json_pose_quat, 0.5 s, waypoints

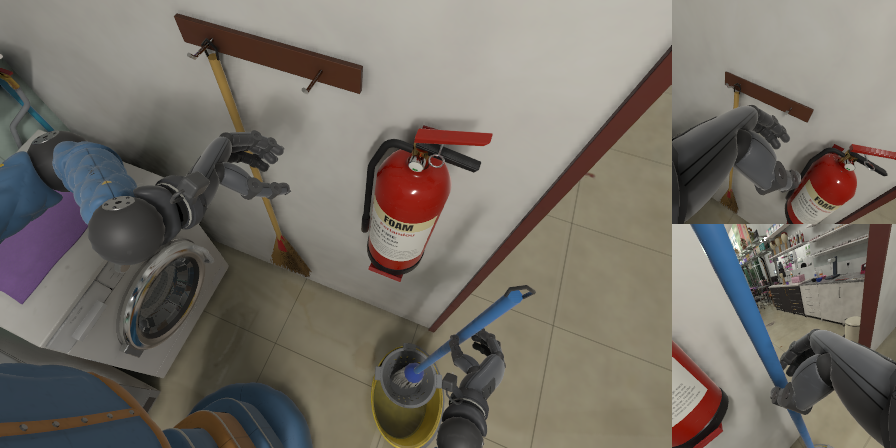R 691 -228 1111, 37 69 -62, 88 -47 0, 27, tips 17 27 123, 26 69 124, 6 71 124, -15 71 121. L 542 127 1472, 72 -34 -60, -43 -90 0, 45, tips 17 -16 124, 26 -78 125, 6 -78 124, -15 -78 121. Camera 401 -185 1944, 28 35 -89, 75 -66 -2
{"right": {"position": [0.691, -0.228, 1.111], "rotation": [0.225, -0.770, -0.465, -0.374], "gripper": 0.027, "thumb": [0.017, 0.027, 0.123], "index": [0.026, 0.069, 0.124], "middle": [0.006, 0.071, 0.124], "ring": [-0.015, 0.071, 0.121]}, "left": {"position": [0.542, 0.127, 1.472], "rotation": [0.095, 0.873, -0.196, 0.437], "gripper": 0.045, "thumb": [0.017, -0.016, 0.124], "index": [0.026, -0.078, 0.125], "middle": [0.006, -0.078, 0.124], "ring": [-0.015, -0.078, 0.121]}}

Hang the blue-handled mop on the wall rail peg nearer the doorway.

{"right": {"position": [0.692, -0.227, 1.110], "rotation": [0.225, -0.771, -0.464, -0.374], "gripper": 0.023, "thumb": [0.017, 0.029, 0.123], "index": [0.026, 0.065, 0.125], "middle": [0.006, 0.065, 0.125], "ring": [-0.015, 0.066, 0.121]}, "left": {"gripper": 0.046}}
